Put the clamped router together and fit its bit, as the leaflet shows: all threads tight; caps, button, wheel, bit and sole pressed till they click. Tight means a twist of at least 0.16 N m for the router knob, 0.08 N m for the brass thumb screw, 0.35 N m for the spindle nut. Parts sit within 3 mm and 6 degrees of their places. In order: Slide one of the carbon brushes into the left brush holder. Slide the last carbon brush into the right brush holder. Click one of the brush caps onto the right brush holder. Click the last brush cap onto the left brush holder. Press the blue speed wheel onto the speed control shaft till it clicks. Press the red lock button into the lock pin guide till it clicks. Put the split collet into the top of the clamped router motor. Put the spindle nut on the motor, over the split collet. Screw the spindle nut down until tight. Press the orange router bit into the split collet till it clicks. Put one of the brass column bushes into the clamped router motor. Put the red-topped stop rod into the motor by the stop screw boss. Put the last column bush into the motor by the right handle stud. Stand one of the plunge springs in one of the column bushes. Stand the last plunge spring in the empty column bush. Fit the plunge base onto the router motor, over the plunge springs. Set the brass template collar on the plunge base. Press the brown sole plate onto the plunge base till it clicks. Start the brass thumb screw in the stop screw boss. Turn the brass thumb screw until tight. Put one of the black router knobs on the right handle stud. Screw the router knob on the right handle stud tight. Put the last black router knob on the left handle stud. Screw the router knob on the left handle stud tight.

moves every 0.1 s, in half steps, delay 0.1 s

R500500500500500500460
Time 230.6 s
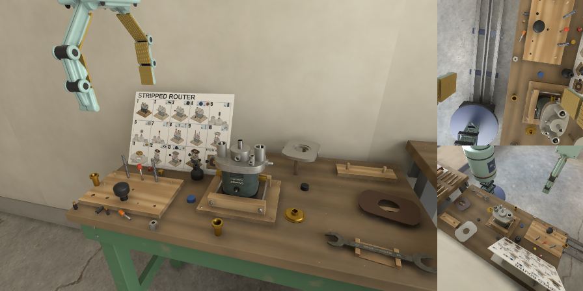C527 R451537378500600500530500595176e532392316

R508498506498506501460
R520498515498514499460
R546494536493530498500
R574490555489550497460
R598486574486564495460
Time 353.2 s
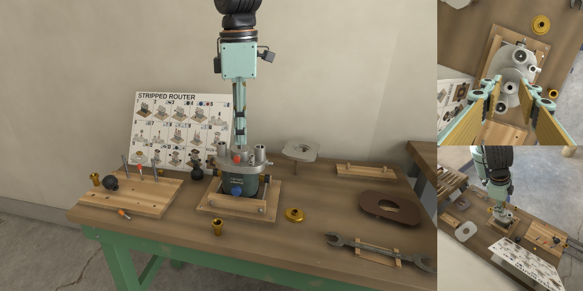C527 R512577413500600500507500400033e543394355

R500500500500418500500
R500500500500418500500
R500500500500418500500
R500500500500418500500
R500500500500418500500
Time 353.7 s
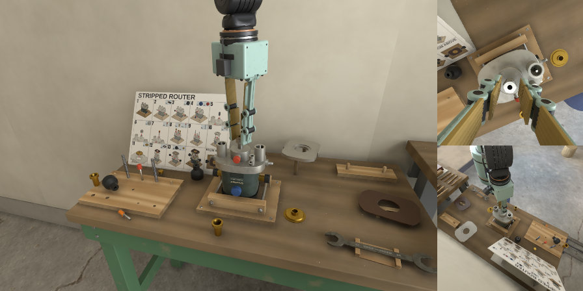C527 R512577413500600500574500432033e543394355

R500500500500418500500
R500500500500418500500
R500500500500418500500
R500500500500418500500
R500500500500418500500
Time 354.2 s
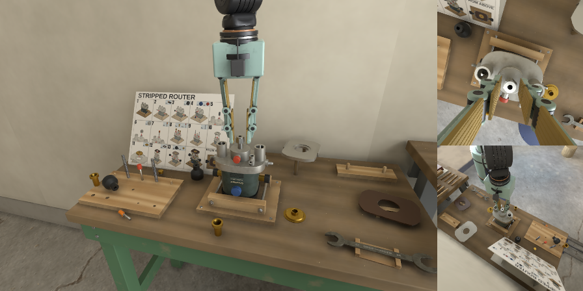C527 R512577413500600500600500502033e543394355

R500500500502418499500
R500500500502418499500
R500500500500420500500
R500500500499420498500
R500500500500418500500
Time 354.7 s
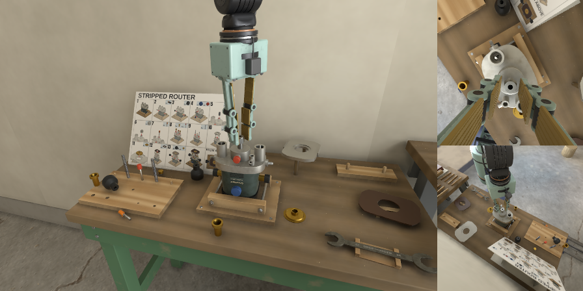C527 R512577413500600500572500570033e543394355

R498500501500418500500
R501500502500418500500
R500500500500418500500
R502500499500418500500
R500500500500434500481
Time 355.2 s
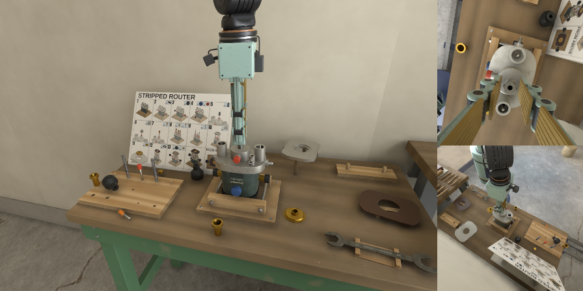C527 R512576413500600500504500600033e543394355

R498500501500466500500
hold
R500500500
R500500500500518500500
R500500500500550500500
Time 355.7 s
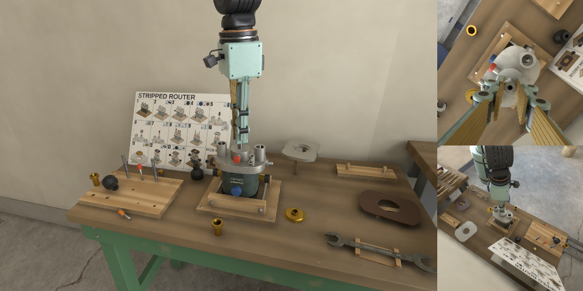C527 R512577413500600500482500598021e543394355

R500500500500574500500
R500500500500582500490
R500500500500582500500
R500500500500582500500
R500500500500582500500
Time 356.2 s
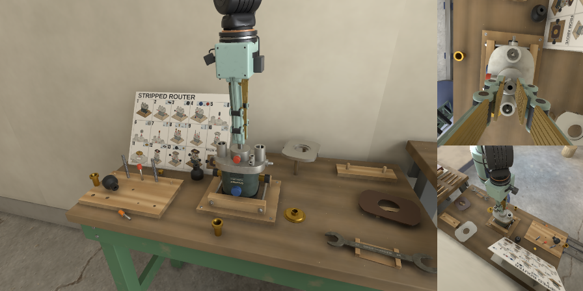C527 R512577413500600500548500588021e543394355

R500500500500582500500
R500500500500582500500
R500500500500582500500
R500500500500582500500
R500500500500582500500
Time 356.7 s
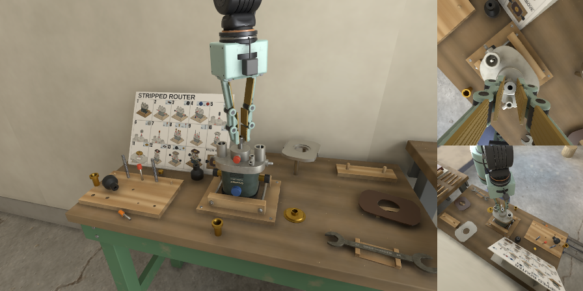C527 R512577413500600500597500523021e543394355

R500500500500582500500
R499500498500582500500
R499500498500582500500
R499500498500582500500
R500500500500578500500
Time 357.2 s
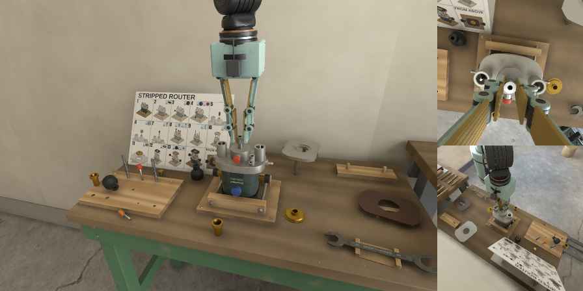C527 R512577413500600500587500450021e543394355

R500500500500570500500
R500500500500560500500
R499500498500552500500
R499500498500546500500
R500500500500540500500
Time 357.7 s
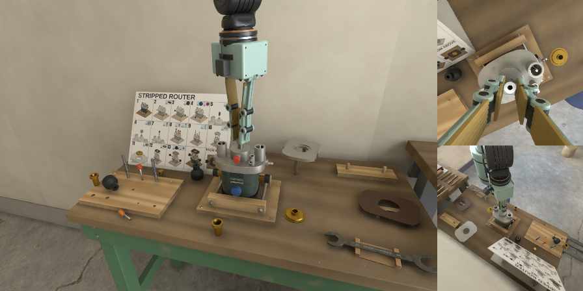C527 R512577413500600500554500416021e543394355

R500500500500530500500
R500500500500518500500
hold
hold
R500500500500506500512
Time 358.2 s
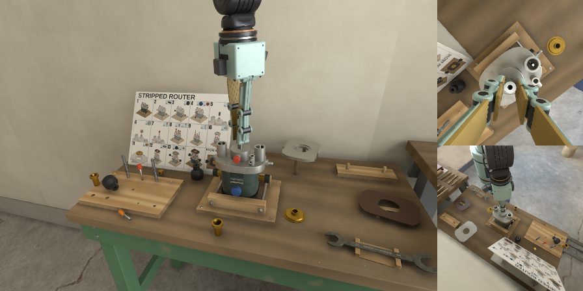C527 R512577413500600500541500409022e543394355

hold
hold
hold
hold
hold
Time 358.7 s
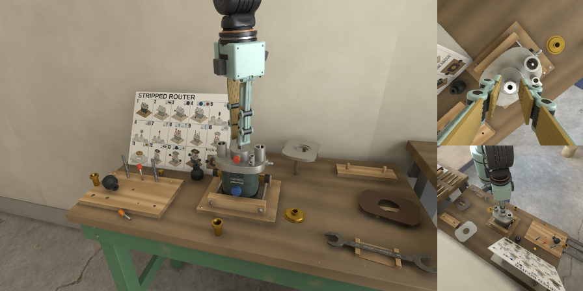C527 R512577413500600500538500408034e543394355

R488500495
R475500490
R463500485
R458500482
R452500481501496502500
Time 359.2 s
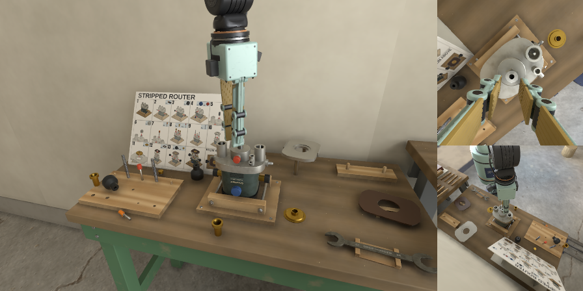C527 R505577410501600500538500408034e539394353

R446500483501492502531
R423500483501482502500
R396500481501470504500
R378500482503462503500
R369502482505460505500
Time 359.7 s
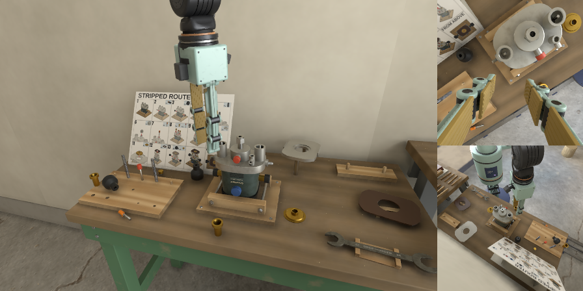C527 R482576405500600502556502417065e526397349

R366504483506458507500
R369508482504460507500
R376528483502462506500
R382554483501464504500
R395580486499470502500
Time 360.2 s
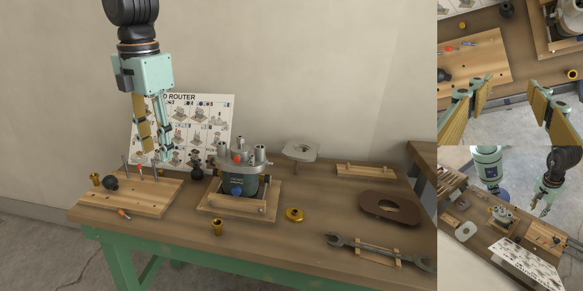C527 R449582401498600504582504442065e506407347

R408596489499474502500
R421608491496478501500
R430610491496480501500
R442600492498484501500
R457584495499488502500
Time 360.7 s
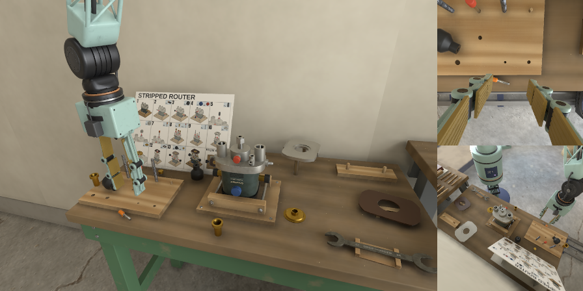C527 R429609398501600500591499459065e484431353

R470558497501492504500
R484538500501494504500
R494516500
hold
hold
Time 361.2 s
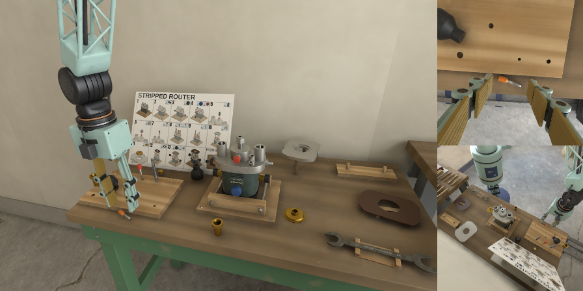C527 R424618397501600500593499464065e479438355

hold
R498510492501498502500
R496520486
R496534485500498500500
R495538489500498500500
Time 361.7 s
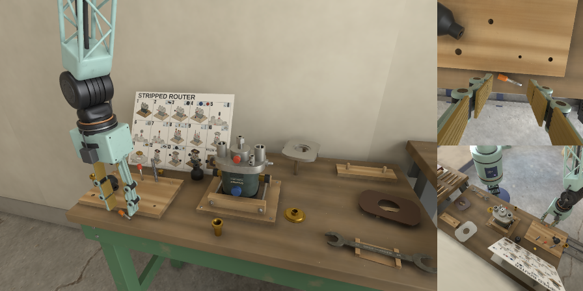C527 R424621395500600500594500465065e477440355

R496532493501498502500
R499520498501498502478
R500510500
R498504501500500500500
hold
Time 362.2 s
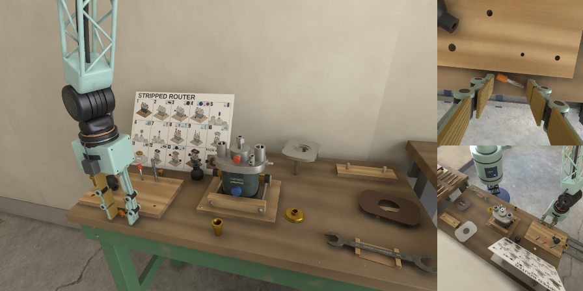C527 R423627394499600500594501466051e476443356

hold
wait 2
R500500500500500500490
hold
hold
R500492500
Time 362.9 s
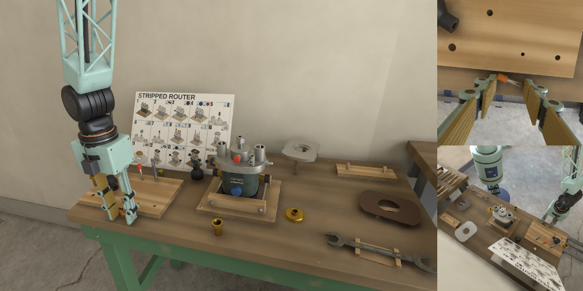C527 R423626394499600500594501466050e475443356

R500482500
R500474500
R504474499500502500500
R518472497500514500500
R536470495500530500500
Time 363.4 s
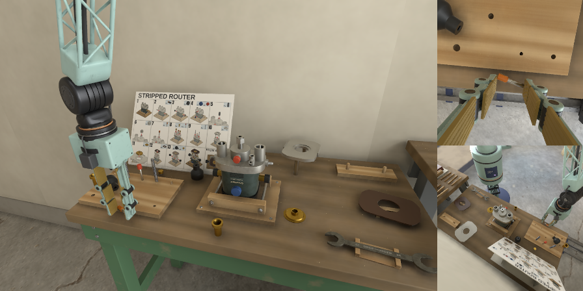C527 R424621394499600501593501462050e478438354

R564476492498550499500
R584488489498564499500
R594496488498572499500
R595502486498574499500
R594508488497576497500
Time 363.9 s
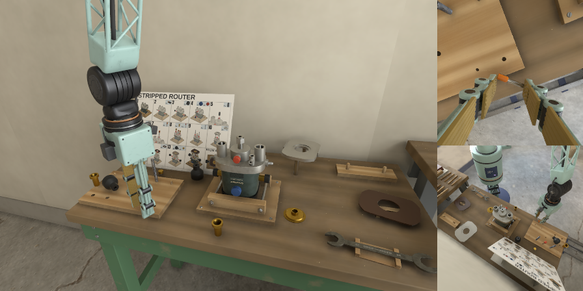C527 R445617391498600501557502418050e489428356

R590516487497572497500
R570524490499558496500
R548530494499538496500
R524530496499520496500
R508524498
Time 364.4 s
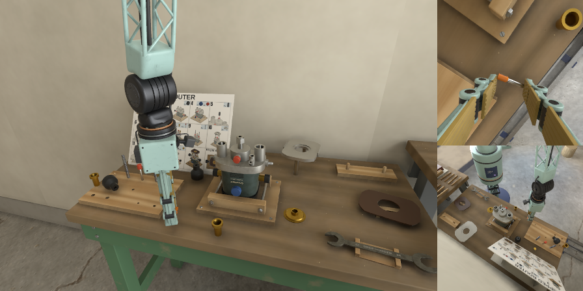C527 R461624389499600500515500401050e493428361

R500518500
R500514500
R500508500
hold
hold
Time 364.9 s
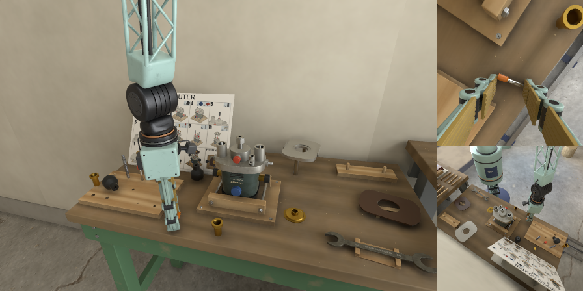C527 R461627389499600500514500401050e491431362

R500500500500500500517
hold
hold
hold
hold
hold
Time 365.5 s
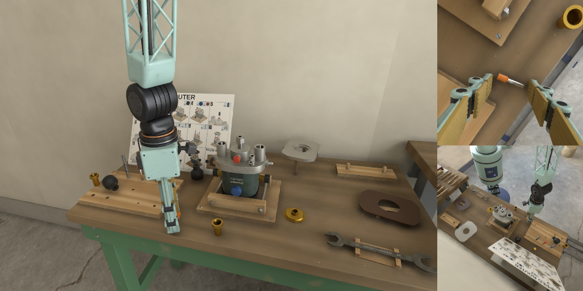C527 R461627389499600500514500401067e491431362

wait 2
R500490500
R500480500
R500472500
R500470500500496500500
R501470504498484499500
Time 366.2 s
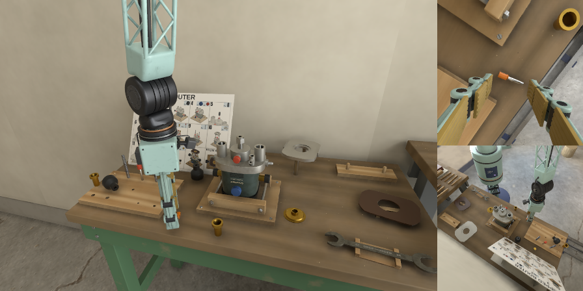C527 R461621389499600500515501401067e493427360

R503472510496468499465
R506482515494452500500
R506488517492442500500
R505494517492436502500
R505498517493436504500
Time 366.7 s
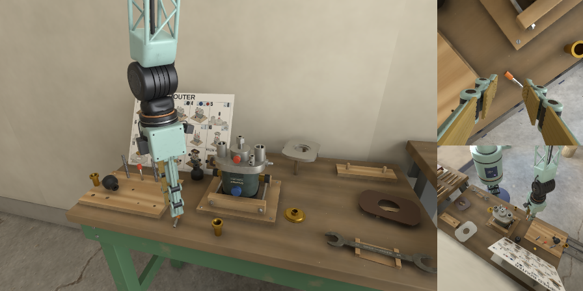C527 R463617393500600495556496417034e498425362

R506500517491438506500
R506500517491436506500
R506500515492436508500
R505500517492440508500
R505502517492448510500
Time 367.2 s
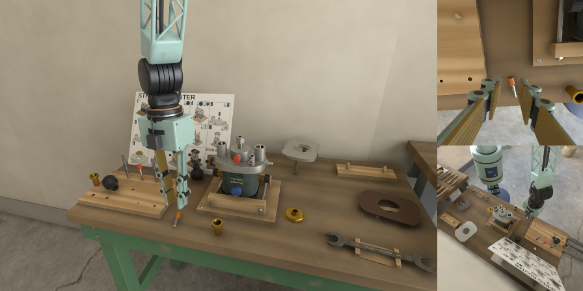C527 R464617398499599486594496467032e501427368

R503502512494456510500
R504502507498468507500
R503500503499482502500
R501500502499492502500
hold
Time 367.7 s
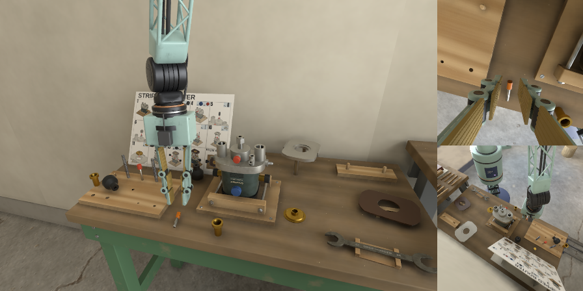C527 R465617399497599483599501487032e503429371

R500502500500500500500
hold
hold
R498508492500496500500
R496520486500494500500
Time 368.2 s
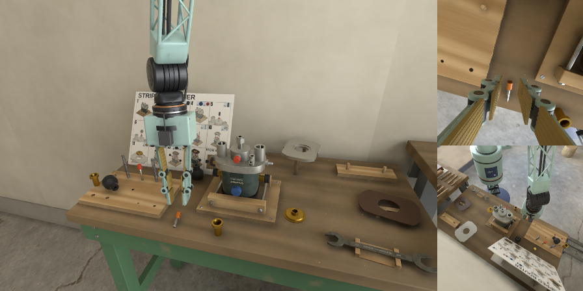C527 R465617399498599483599500488032e502430371

R496534485500494500500
R497538488500494500500
R498532494
R499522498502498499476
R500510500
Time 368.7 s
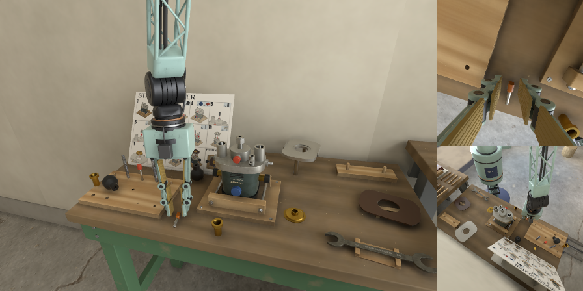C527 R464626396499599483600500492032e498435373

R500502500500502500500
hold
hold
hold
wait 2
R500490500
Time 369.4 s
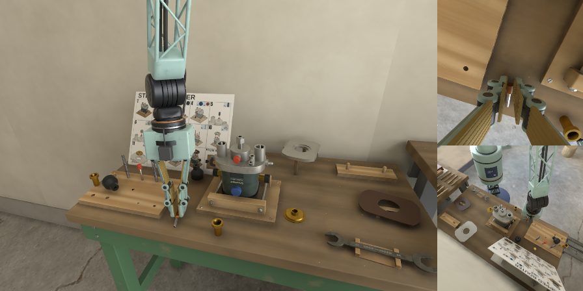C527 R464626396499599483600500491012e498435373

R500480500
R500470500
R500466500
R504456501
R507442502499504498500
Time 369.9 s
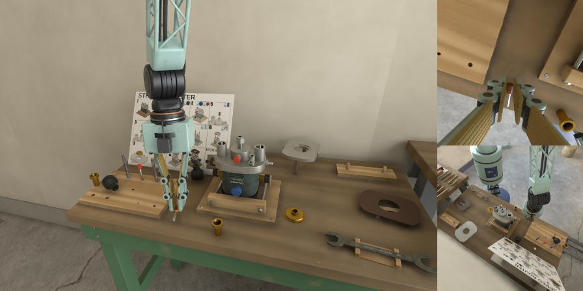C527 R464618396499599484600500492012e501429370

R512414505501510496500
R517388508502514493500
R525368508503518489500
R527364509505520488500
R529364509507524486500
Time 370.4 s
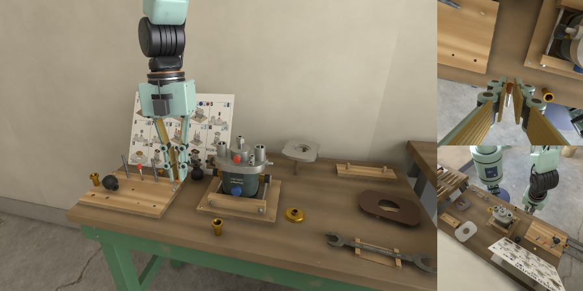C527 R469589398501599488597496478012e514409357

R534364510510526483500
R539374515513532478500
R546386519517538471500
R551416522520542464500
R553446519520544458500
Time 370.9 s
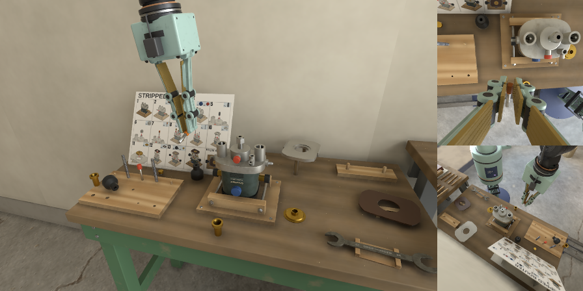C527 R481557402517599498584485447012e524393341

R553478519524544450500
R553494521527542445500
R551502520534540442500
R551502520538536439500
R546500517542530438500
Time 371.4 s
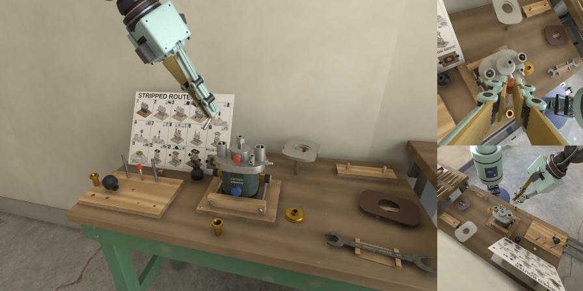C527 R495554407558581507547473416012e508404344

R544502518546526439500
R543506516550520438500
R539510517550514439500
R532524512543506450500
R523538509531502461500
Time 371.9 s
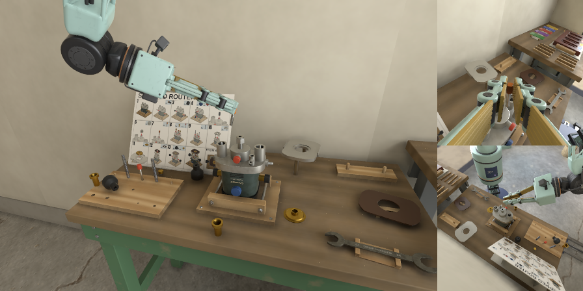C527 R506557411592536519521497402012e485429352

R514540505518498475500
R505534503507498486500
R504518499
hold
hold
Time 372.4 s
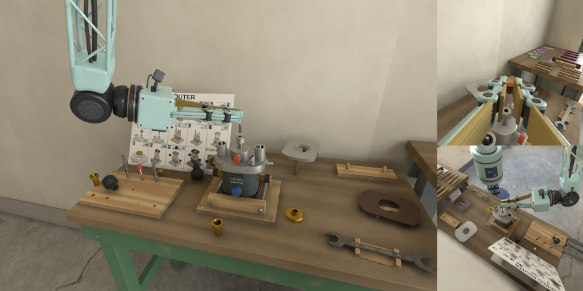C527 R507562412594525521522500402012e477441356

hold
R498506501
R498510501502500501500
R498514501
R500512500
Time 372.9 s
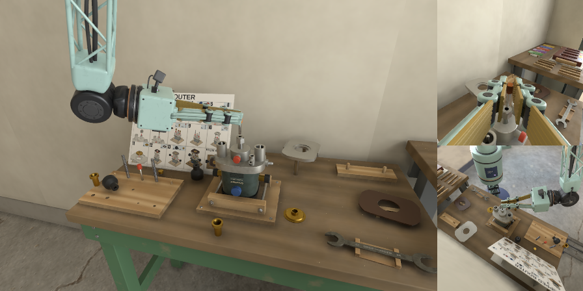C527 R507565412594526521522501402012e477442356

R500510500
R500508500
hold
R500502500
hold
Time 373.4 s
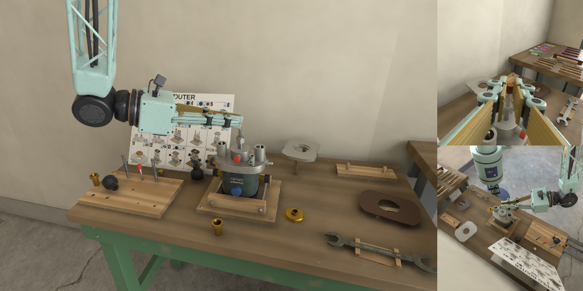C527 R507566412594526521522501402012e476443356

hold
R500504500
R500510500
R500520500
R500526500
R500526500
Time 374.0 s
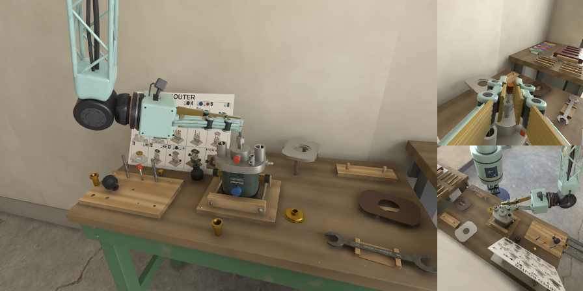C527 R507570412594526521522501402012e475446357

R500522500
R500518500
R502514499
R502516501
R504520501
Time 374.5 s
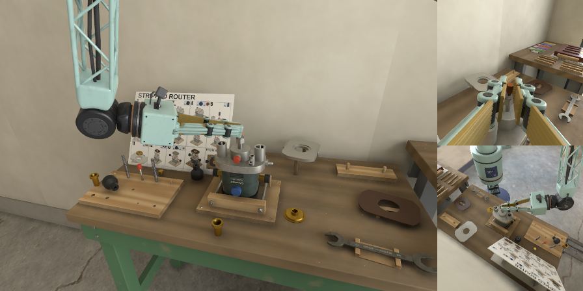C527 R507573412594525522522501402012e473449358

hold
hold
hold
R502510501
R502504499
R500500500
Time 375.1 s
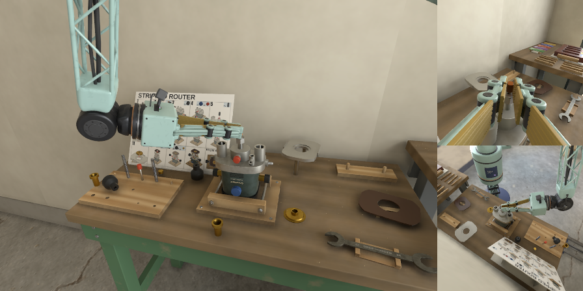C527 R507574412594525522522501402012e473450359

R500496500
hold
R500496500
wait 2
R500498500502500499514
R500500500
